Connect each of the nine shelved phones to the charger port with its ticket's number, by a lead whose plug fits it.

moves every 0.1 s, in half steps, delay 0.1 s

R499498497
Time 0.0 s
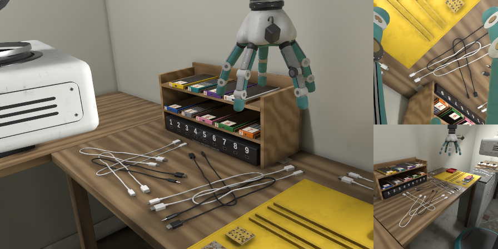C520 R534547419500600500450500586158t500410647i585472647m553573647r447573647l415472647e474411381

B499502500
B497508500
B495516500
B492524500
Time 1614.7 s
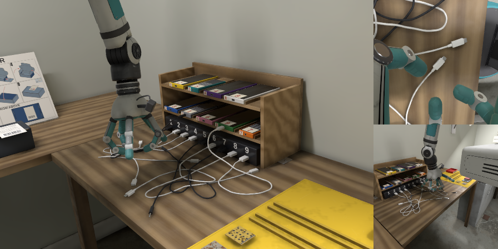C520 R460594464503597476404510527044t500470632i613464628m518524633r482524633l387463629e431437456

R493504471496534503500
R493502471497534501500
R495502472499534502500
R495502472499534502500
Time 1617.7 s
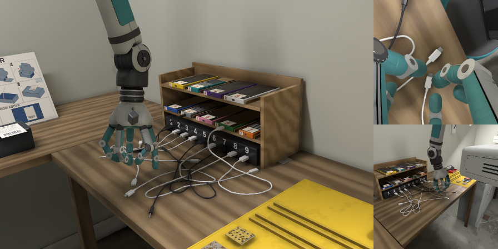C520 R458595454489596474426509566047t500470632i501500632m518524633r479528647l439480655e437439450

Ri486504483l509503499
Ri488504482l509503499
Ri490503482l508503498
Ri493502484l508503498
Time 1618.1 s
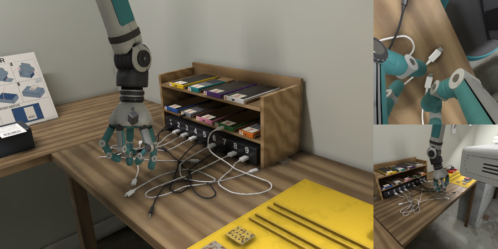C520 R458595454489596474426509566047t500470632i484505611m518524633r479528647l450484654e437439450

Ri497501487l508502498
Ri499501490l508502497
Rl507502497
Rl506502497
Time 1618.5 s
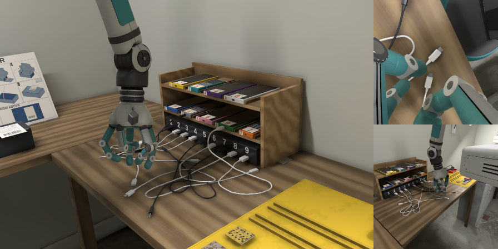C520 R458595454489596474426509566047t500470632i480506596m518524633r479528647l458486652e437439450

Rl506502496
hold
hold
Rr506492500l509503500
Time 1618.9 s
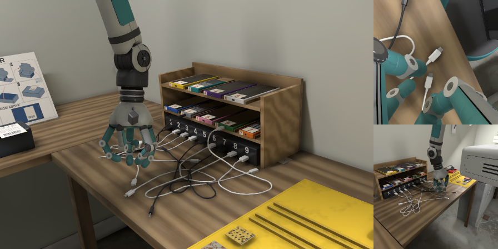C520 R458595454489596474426509566047t500470632i480507594m518524633r479528647l467489647e437439450

Rr506492501l510503502
Rr513483491l520507491
Rr513483490l520507490
Rr512483489l520507489
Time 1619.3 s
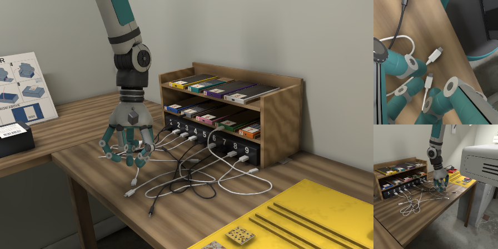C520 R458595454489596474426509566037t500470632i480507594m518524633r489516643l481494644e437439450

Rr511485487l518506487
Rr510485485l517506486
Rr508485485l516507485
Rr506485484l514509484
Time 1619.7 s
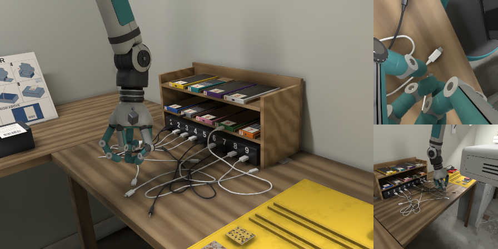C520 R458595454489596474426509566028t500470632i480507594m518524633r503504632l500494632e437439450

Rr504484484l513511484
Rr502484484l512512484
Rr501484483l511512483
R499502497498502499500r500484483l510513483
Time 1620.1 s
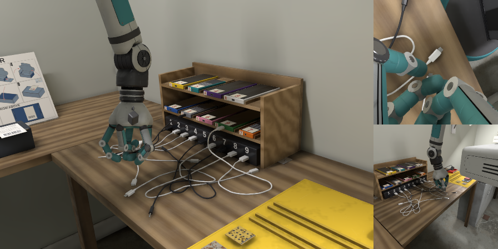C520 R458595454489596474426509566032t500471633i480507594m518524633r512502624l508493625e437439450

R499516497488502500500r499483483l509513483
R500532500480500503500r498484483l509513483
R501542503476500503500r498484483l508514483
R500540500476500503500r498484483l508514483
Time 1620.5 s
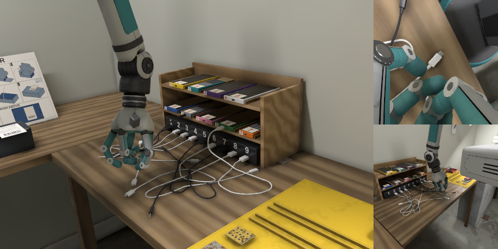C520 R458600454488593465426515566033t500470632i480507594m518524633r514501620l510492621e439444454

R498522499486500501500r497484483l508514483
Rr497484483
R499498497l507514483
Rr497484483
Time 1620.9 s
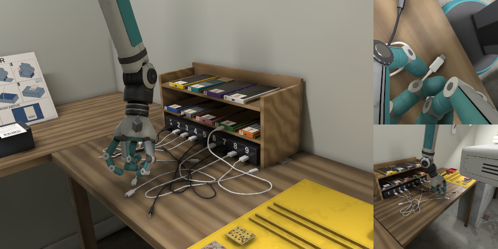C520 R458605454487589456426521564034t500470632i480507593m518524633r514501618l511491618e440452460

hold
Rl507514483
hold
R501500498r497485483
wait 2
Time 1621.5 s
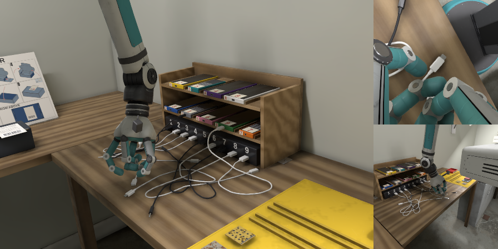C520 R458605454487589456426521564034t500470632i479507593m518524633r515501617l511491617e440453460

Rl507514483
hold
Rr497488487l505512488
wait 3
Rm495494502l505511488
hold
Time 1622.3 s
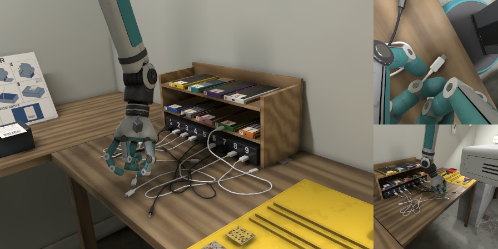C520 R458605454487589456426521564033t500470632i479507592m517523633r515501616l511491617e440453460

Rm492490493
Rm492489491
Rm493490491l505511488
Rm493490490
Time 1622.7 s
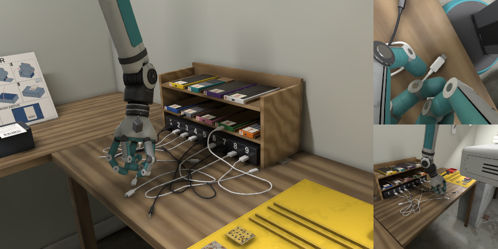C520 R458605454487589456426521564026t500470632i479507592m511515630r515501616l511491616e440453460

Rm493491490l505511488
Rm493491490
Rm492491490l505511488
hold
Rm492491490r497488487
hold
R499500497m496496496r499495495l503505495
R500510496500498500500
R499522493500496500500
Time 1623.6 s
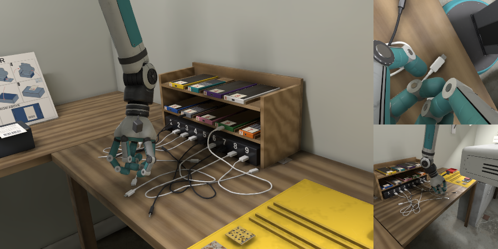C520 R458605454487589456426521564023t500470632i479507591m510512630r514500615l510490616e441454460

R499532490500496500500m496496496l502505495
R498536487501496503500
R498530487
R498520492
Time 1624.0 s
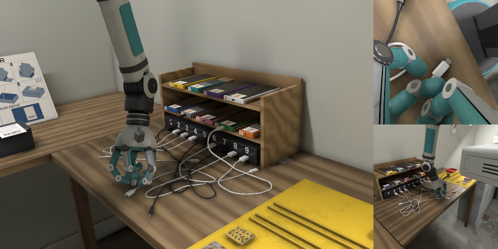C520 R458613452487589456424520562023t500470632i479507591m509512630r514500615l510490616e443460461

R496512495
R497506496501500498500
hold
hold
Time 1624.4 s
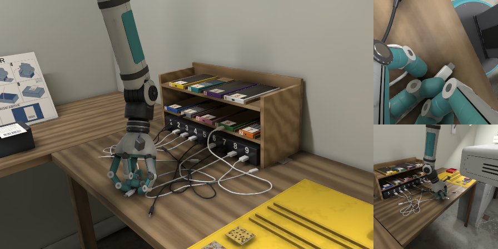C520 R458615451488589456424520562023t500470632i479507591m509511630r514500615l510490616e444461461

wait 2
Rt500503504
hold
Rt500503504
Rt500504503
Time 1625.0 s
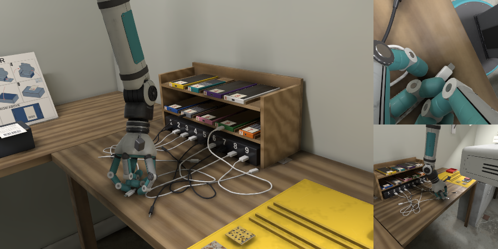C520 R458615451488589456424520562022t500472635i479507591m509511630r514500615l510490616e444461461

Rt500506500
Rt500506500
Rt500508497
Rt500508496
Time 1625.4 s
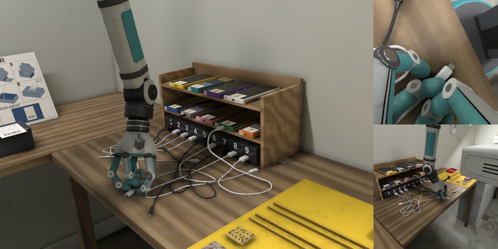C520 R458615451488589456424521562019t500477636i479507591m509511630r514500615l510490616e444461461

hold
Rt500505498
Rt500504499
Rt500505498
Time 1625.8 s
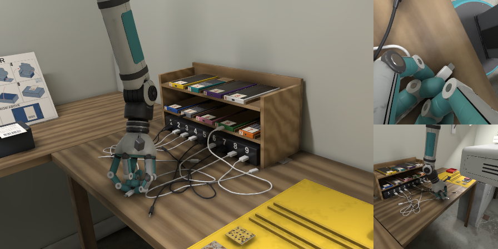C520 R458615451488589456424520562014t500484632i479507591m509511630r514500615l510490616e444461461

Rt500505498
Rt500505497
hold
Rt500505497
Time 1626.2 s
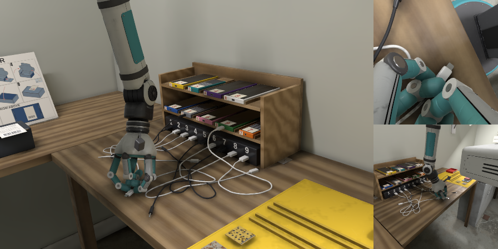C520 R458615451488589456424520562012t500487632i479507591m509512630r514500615l510490616e444461461

hold
Rm496496496
R499502497
hold
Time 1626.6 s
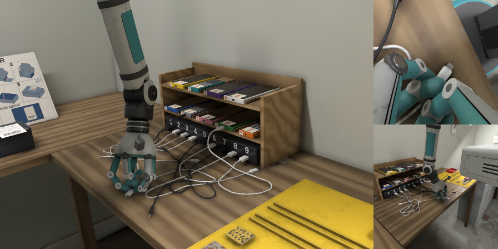C520 R458615451488589456424520562012t500488632i479507591m509512630r514501615l510490616e444461461

R498504499
hold
R499502497
R499494497t500503498
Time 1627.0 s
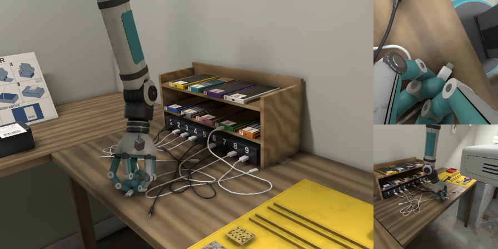C520 R458615451488589456424520562011t500488631i479507591m509512630r514501615l510490616e444461461

R498484499
R499474497
R499474497
R499484497
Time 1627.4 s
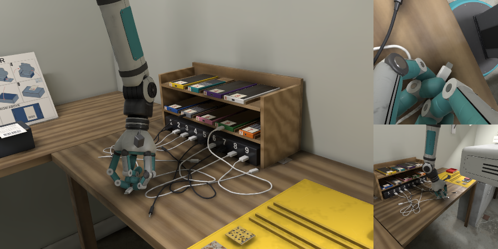C520 R458612451488589456424520562012t500488632i479507591m509512630r514501615l510490616e443458461

hold
Rt500503498
hold
R499498497
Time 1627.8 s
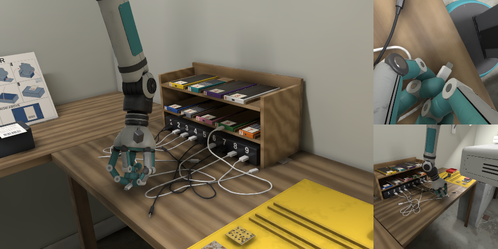C520 R458610451488589456424520562012t500488632i479507591m509512630r514501615l510490616e442457460

hold
R500498500t500503498
R501496514500494500500
R503492531499488502500
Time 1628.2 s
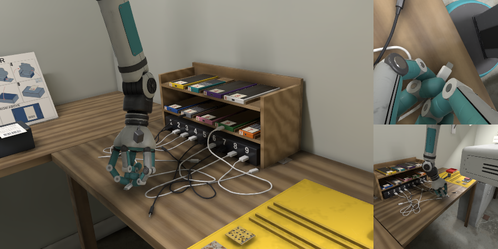C520 R458610452488589456424520561011t500488632i479507591m509512630r514501615l510490616e442457461

R507490554499482502500
R508490568502476501500
R504494571502474501500
R501500564500476500500
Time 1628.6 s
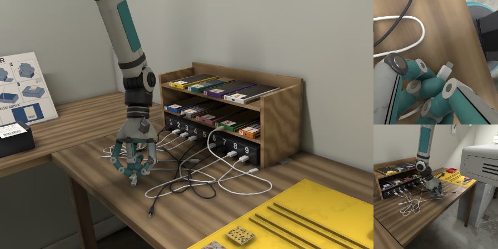C520 R459608465494589455415519549011t500488632i479507591m509512630r514501615l510490616e436458468

R499502552500482500500
R498502536502486501500
R499500518
R500500504500498500500
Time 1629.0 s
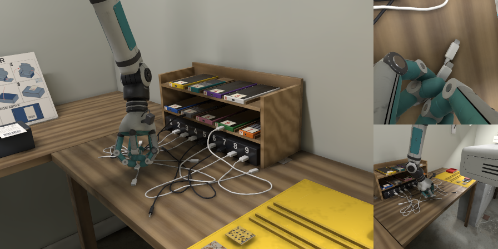C520 R459609475499589454409519538011t500488632i479507591m509512630r514501615l510490616e433460472

R499498497
R499498497
hold
R499498497
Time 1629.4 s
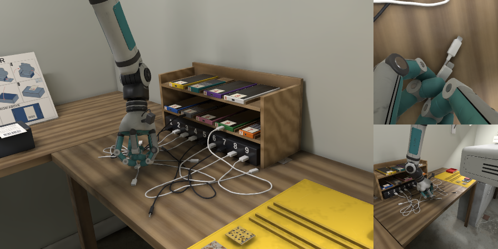C520 R459609476500589454409519537011t500488633i479507591m509512630r514501615l510490616e432460473

R499500486503500499500
R495502472506500497500t500503498
R493504459507502495500
R492506452509502496500
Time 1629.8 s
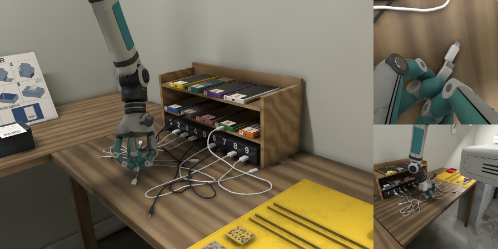C520 R459610472501590457410519538011t500488633i479507591m509512630r514501615l510490616e433459471

R494508462508502498500t500503498
R496510479504502497500
R498510492501500498500
R499508497t500503498
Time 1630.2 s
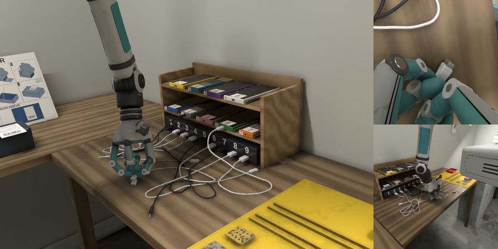C520 R458612466502592460411520540011t500488633i479507591m509512630r514501615l510490616e435457468

hold
R499500497
hold
Rt500503498
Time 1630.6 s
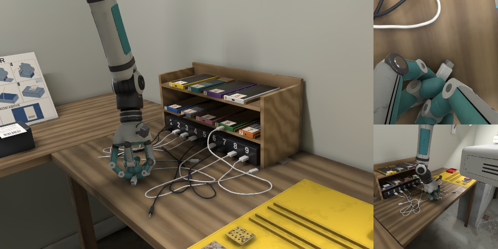C520 R458613466503592460410520540011t500488633i479507591m509512630r514501615l510490616e435458469

Ri501500501r500498498l501502499
Rt500502499
Rr500498499
Rr500498499
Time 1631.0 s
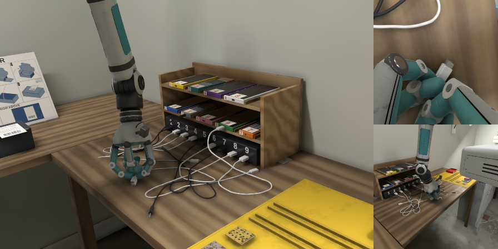C520 R458613466503592460410520540011t500488633i479507590m509512631r514501615l509490616e435458469

Rl501502499
hold
Rt500501499
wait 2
Rt500499500m499499500
Rm501501501l501502499
hold
Rt500499500m501501501
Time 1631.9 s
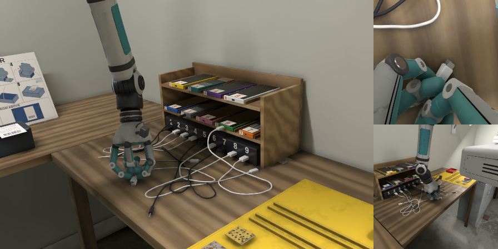C520 R458613466503592460410520540013t500487633i479507590m510513632r514501616l510490617e436458469

Rm501502501
Rt500499500
Rt500499500m501502501
hold
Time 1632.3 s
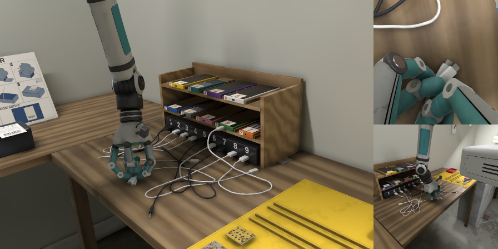C520 R458613466503592460410520540015t500486634i479507590m511515633r514501616l510490617e436458469

Rt500499500
Rt500499500i500500502m501501501
Rm501501501
Rt500499500m501501501
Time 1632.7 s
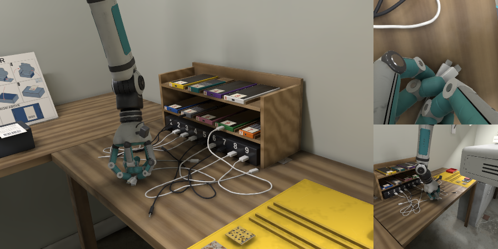C520 R458613466503592460410520540017t500485634i479507591m512516634r514501616l510490617e436458469

Rt500499500m501502501
Rt500499500r500498499
Rt500499500
Rt500499500m501501501
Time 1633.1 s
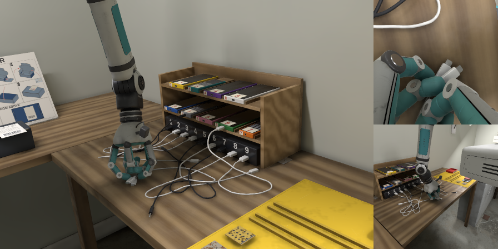C520 R458613466503592460410520540019t500484634i479507591m512517634r514501616l510490617e436458469

Rm501501501l501502499
Rt500490503i501499502m505506506r497488488l505511488
R501494498t500480504r497485483l506515484
R500486500t500481504m504506506l506514484
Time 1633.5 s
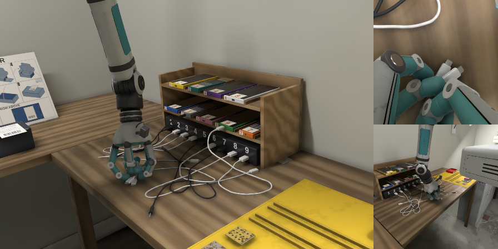C520 R458613466503592460410520540022t500481634i479507591m514519636r514501616l510490617e436458469

R499478502499500502500m504505505r497485483l506514484
R499476506496502503500t500496500m503505505
R500478516491504509500m503505504
R503482524485506515500
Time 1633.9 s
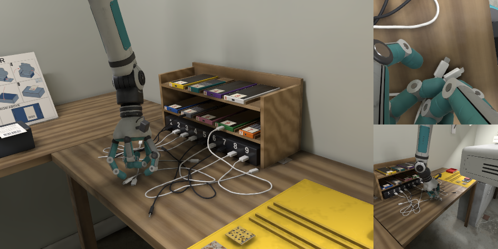C520 R458609467501591458410519540041t500462638i479507590m520527645r514501615l510491616e434456469

R501488523485506515500
R499492518489504512500
R500494509
R499496502
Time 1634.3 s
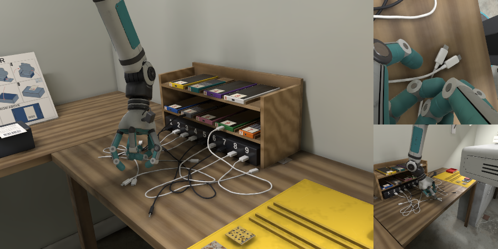C520 R458606472491586450410515542042t500462638i479507590m521529646r514501615l510491616e434460471

hold
hold
Rt500489502m495492500
Rt500511500m494492502
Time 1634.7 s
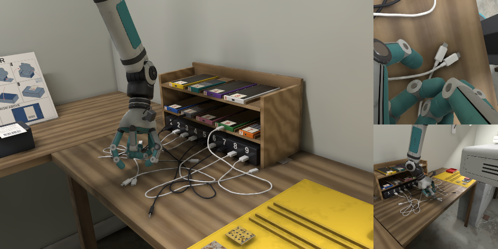C520 R458606472490586450410514542043t500462638i479507590m521529646r514501615l510491616e434460471

Rt500524498m494491501
Rt500525498m494492500
Rt500514499
Rt500504501m497496499
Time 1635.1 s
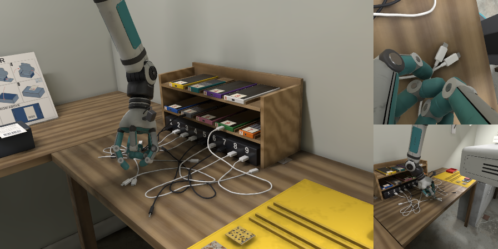C520 R458606472490586450410514542021t500482637i479507590m514519647r514501615l510491616e434460471

Rt500500502
Rt500499502
Rt500499502
Rt500499502
Rt500499502
Rt500498502
Rt500488502m505506500
Rt500478503
Rt500477502m504506500
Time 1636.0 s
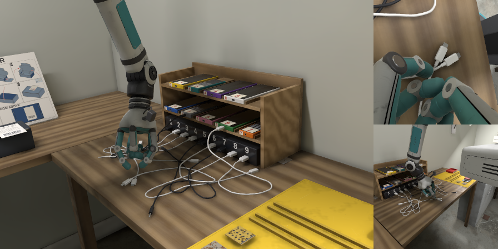C520 R458606472490586450410514542022t500479642i479507590m513517647r514501615l510491616e434460471

Rt500484501
Rt500492501
Rt500496501
hold
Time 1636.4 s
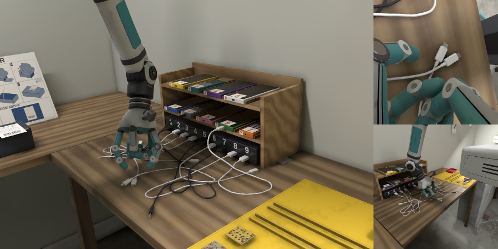C520 R458606472490586450410514542043t500455645i479507590m517523647r514501615l510491616e434460471

Rt500498501
Rt500498501
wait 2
Rt500494500m495493500
Rt500517500
Rt500523500
Rt500524499
